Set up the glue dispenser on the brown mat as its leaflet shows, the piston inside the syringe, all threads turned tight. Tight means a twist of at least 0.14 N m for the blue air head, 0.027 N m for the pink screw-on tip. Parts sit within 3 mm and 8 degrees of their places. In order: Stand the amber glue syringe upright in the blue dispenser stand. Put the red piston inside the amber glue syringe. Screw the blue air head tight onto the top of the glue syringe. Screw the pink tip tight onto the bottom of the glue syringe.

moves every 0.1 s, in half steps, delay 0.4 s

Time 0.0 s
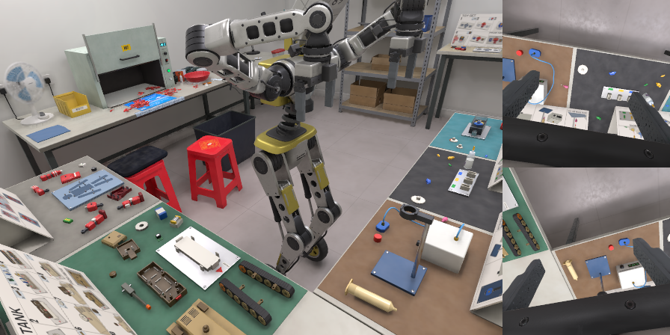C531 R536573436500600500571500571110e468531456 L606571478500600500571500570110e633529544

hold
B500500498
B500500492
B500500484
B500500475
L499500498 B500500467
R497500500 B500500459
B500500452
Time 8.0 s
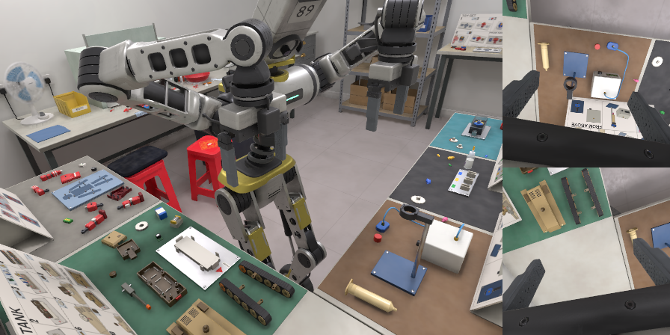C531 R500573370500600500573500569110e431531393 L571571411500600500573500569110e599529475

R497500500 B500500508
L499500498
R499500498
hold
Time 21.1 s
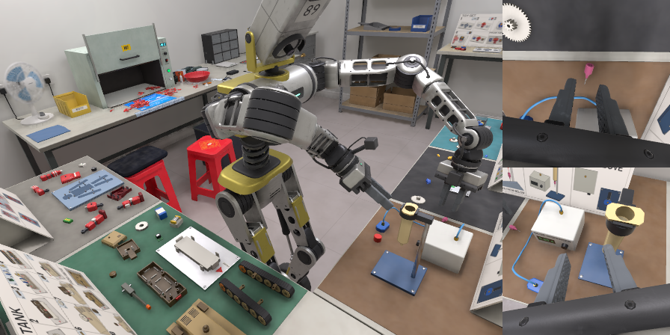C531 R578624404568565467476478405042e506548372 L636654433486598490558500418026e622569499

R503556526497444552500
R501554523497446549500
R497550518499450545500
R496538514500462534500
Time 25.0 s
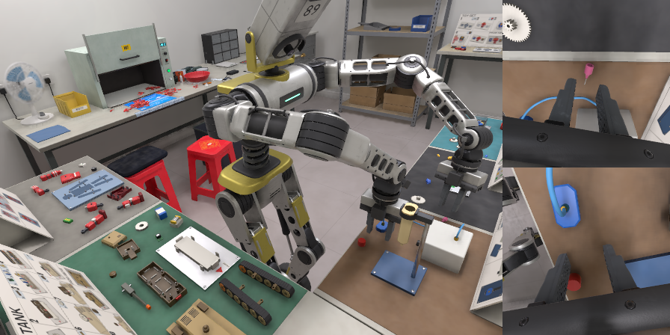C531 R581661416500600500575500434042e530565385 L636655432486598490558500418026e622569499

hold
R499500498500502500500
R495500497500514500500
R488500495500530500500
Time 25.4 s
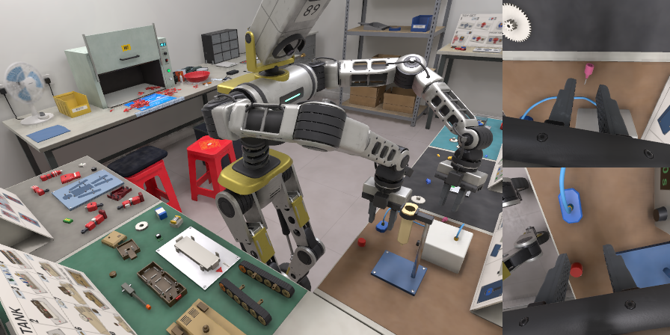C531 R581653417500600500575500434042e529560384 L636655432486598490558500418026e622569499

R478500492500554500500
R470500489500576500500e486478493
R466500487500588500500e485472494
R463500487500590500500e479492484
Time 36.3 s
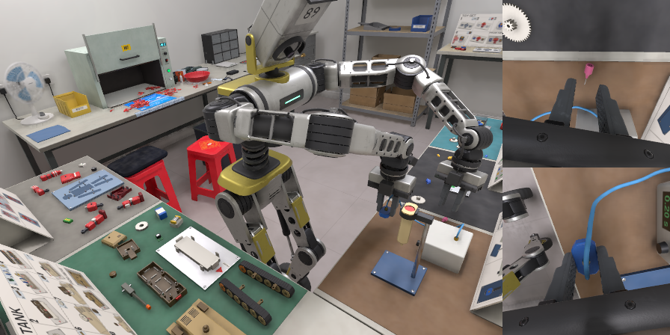C531 R589648428500600500577500436027e535567390 L636655432486598490558500418026e622570499

R493396448498414501500
R488418424498412501500e458476472
R485442405500412500500e453490466
R484468388500416500500e452506462
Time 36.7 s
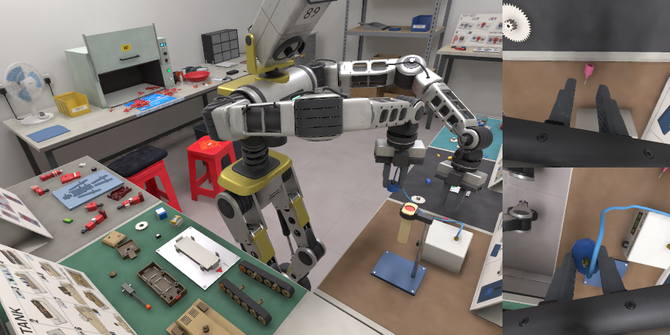C531 R588623424501600500599499483027e528556386 L636655433486598490558500418026e622570499

R483490386500424500500
R487510407498442501500
R490522432498458501500
R494522465497478500500
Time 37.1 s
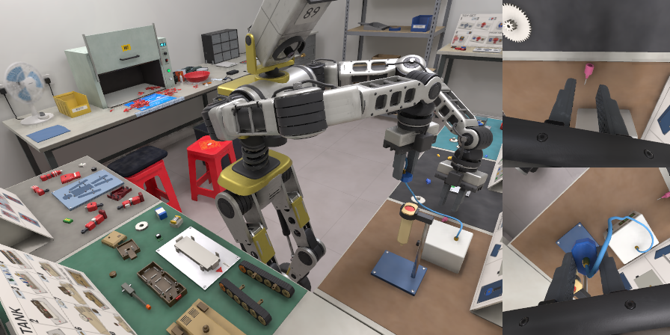C531 R585607406500600500589499546027e519551380 L636655433486598490558500418026e622570499

R498518488499492498500
R500510500
hold
hold
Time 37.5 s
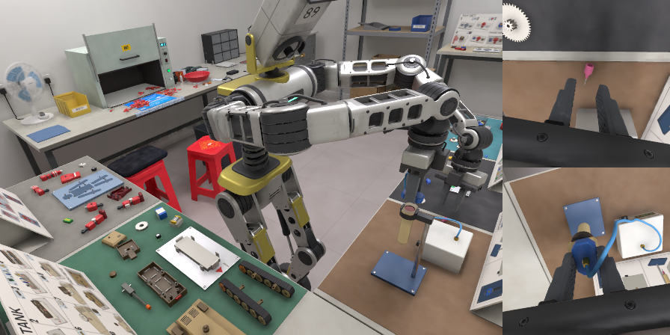C531 R582609388500600500565500576027e512555374 L636655432486598490558500418026e622570499

hold
R500510503
R500520503500502500500
R498520501
R500514500
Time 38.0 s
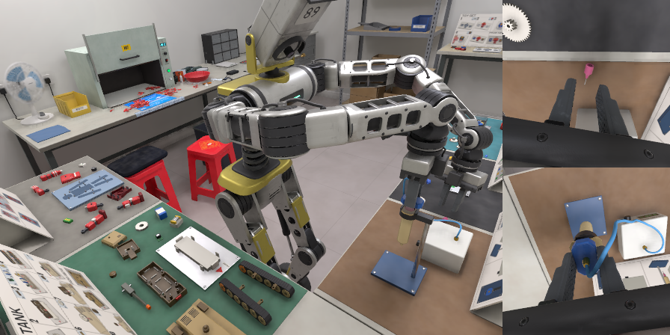C531 R582611388500600500564500577027e511556373 L636655432486598490558500418026e622570499

R500508500
hold
hold
R500504500501530502500
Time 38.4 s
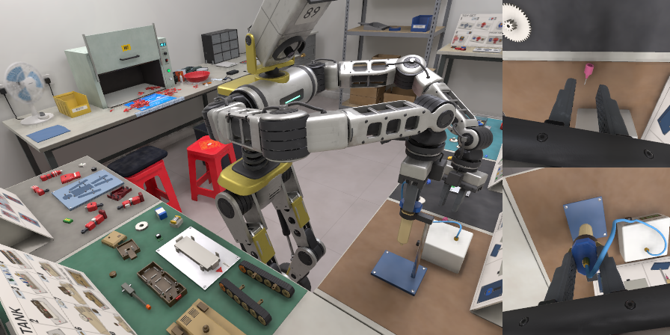C531 R582614388500600500564500577027e511558373 L636655432486598490558500418026e622570499

R500504500501564502500
R500506500500588500500
R501506502500602500500e498486504
R501506502500608500500
R501506502502608499500
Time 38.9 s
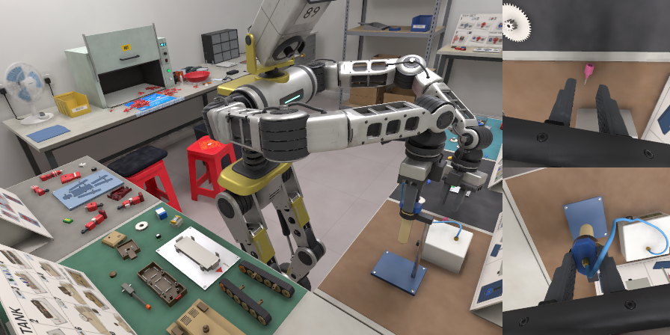C531 R582614388500600500570500571027e512558373 L636655433486598490558500418026e622570499

R500506500502604499500
R500506500500594500500
R500506500500574500500
R500506500500554500500
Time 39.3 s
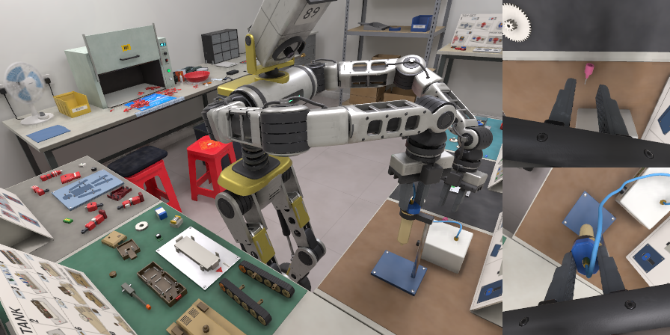C531 R582614388500600499600501508027e512555374 L636655432486598490558500418026e622570499

R500504500500536500500
R500504500500524500500
R500504500500520500500
R500504500500516500500
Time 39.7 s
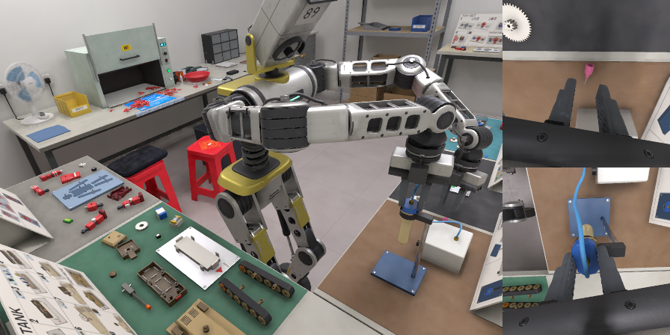C531 R582614388500600500584500445027e512554374 L636655433486598490558500418026e622570499

R500504500500512500500
R500504500500510500500e498494501
R500500500500500500500
hold
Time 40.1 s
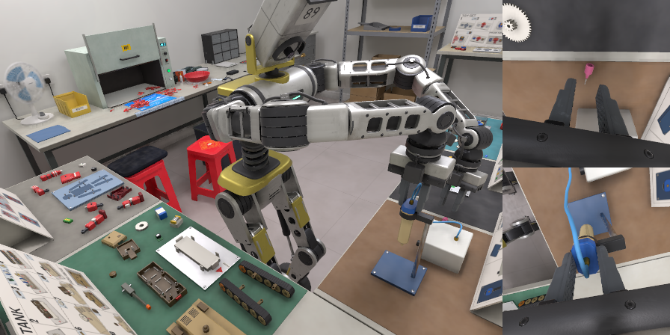C531 R582614388500600500571500429027e512554374 L636655433486598490558500418026e622570499

hold
hold
R500500500500500500500
R500500500500498500500 L500504500
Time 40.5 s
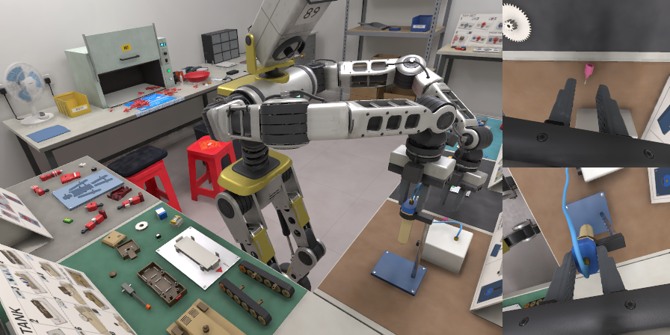C531 R582614388500600500569500427027e512553374 L636655433486598490558500418026e622570499

R500502500500490500500 L500520500
R500502500500482500500 L500536500
R500502500500486500500 L502546499
L502544499
L500534500
L500522500
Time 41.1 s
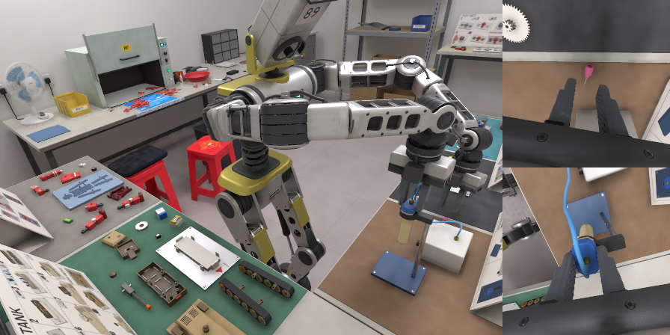C531 R582614388500600500571500430027e512553374 L636656432486598490558500418026e622571499

hold
hold
L500500500500500500474
L500500500
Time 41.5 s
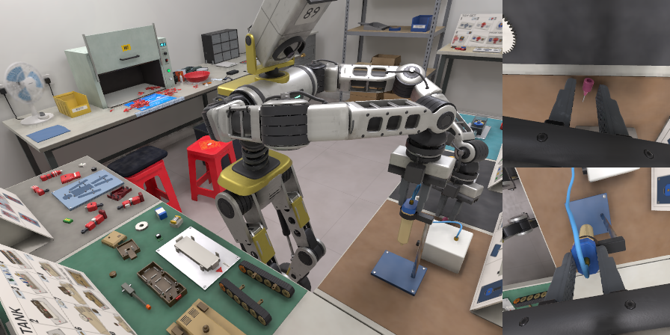C531 R582614388500600500575500434027e512553374 L636665432485598490558500418026e621576497

hold
hold
hold
hold
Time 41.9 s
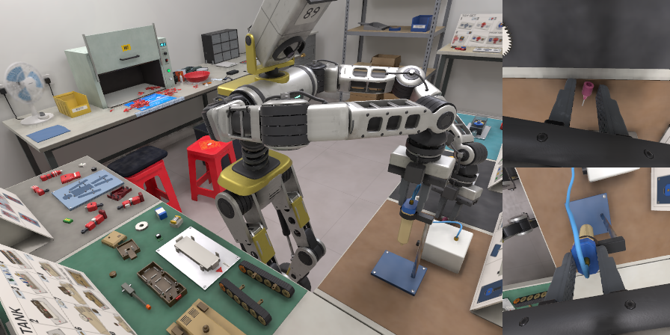C531 R582614388500600500575500434027e512553374 L636666432486598490558500418026e621577496

L500480500
L500456500500502500500
L500424500494510500500
L494404500489520499500
L485420504475544498500
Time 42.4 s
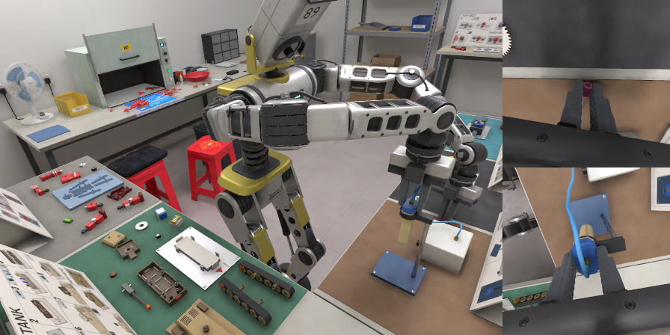C531 R582614388500600500575500434027e512553374 L636666432485598490558500418011e621577496

L475452505461568497500
L470472507454578495500
L462476508451578492500
L455474509446574488500
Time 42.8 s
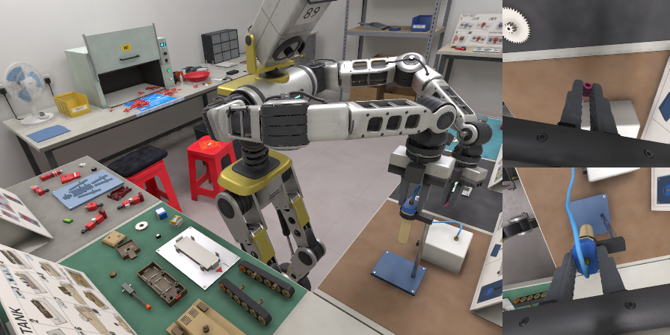C531 R582614388500600500575500434027e512553374 L635649432485598485548494412011e622569502

L451472510442570484500
L445472507439562478500
L442474499436556473500
L438480489433550467500
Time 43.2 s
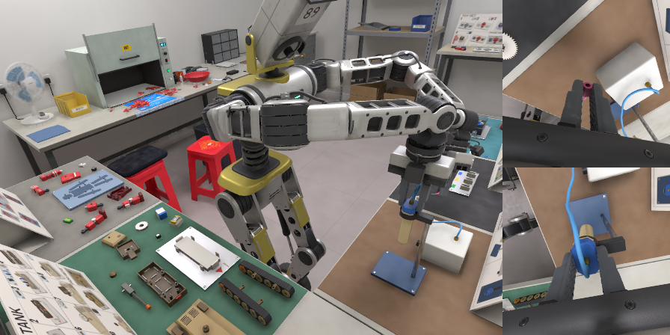C531 R582614388500600500575500434027e512553374 L628643434476590463494461408011e625570519

L435486479434544462500
L431494461433536457500
L428504446433526455500
L427516426435514450500
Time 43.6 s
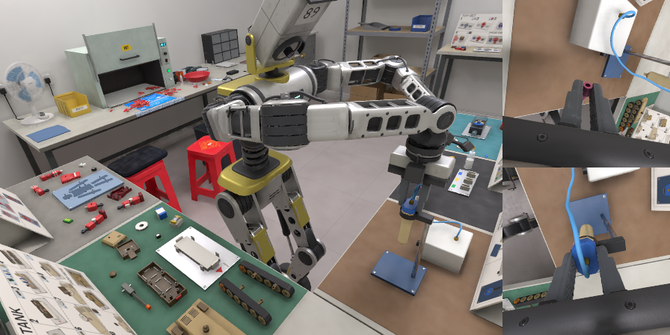C531 R582614388500600500575500434027e512553374 L616637435468572438449432447011e623577536

L429522413438504451500
L439524418451496457500e507536415
L455526431466492463500
L467528436475488464500
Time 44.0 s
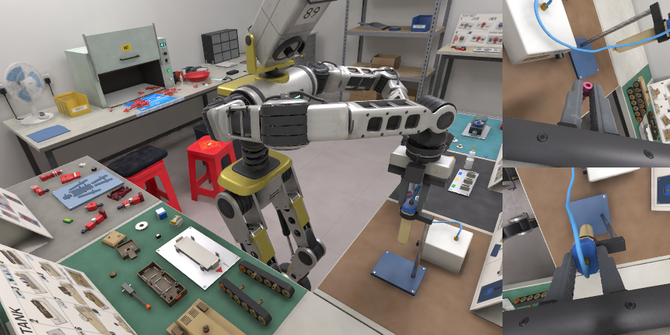C531 R582614388500600500575500434027e512553374 L601636426470546416420440495011e621588541

L462530427481488456500
L459536417489486447500
L471526419494496458500
L487510432499510480500
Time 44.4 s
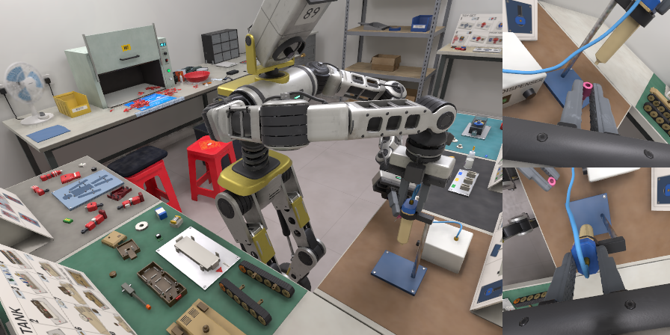C531 R582614388500600500575500434027e512553374 L589641409483523404406468509011e621597525

L500500453500514494500e492494465
L501498473502510499500
L501500489502506499500
hold
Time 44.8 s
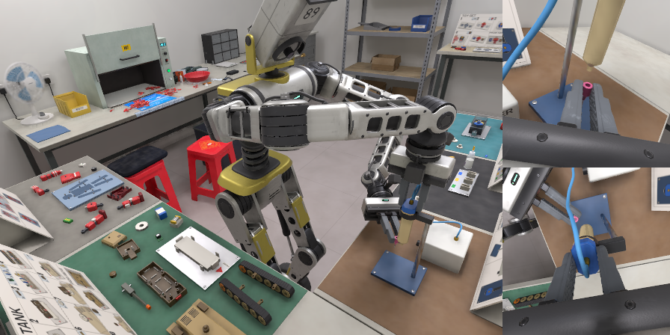C531 R582614388500600500575500434027e512553374 L582647393494517402400498506011e617602503

hold
hold
L500500500
L499498498498500501500
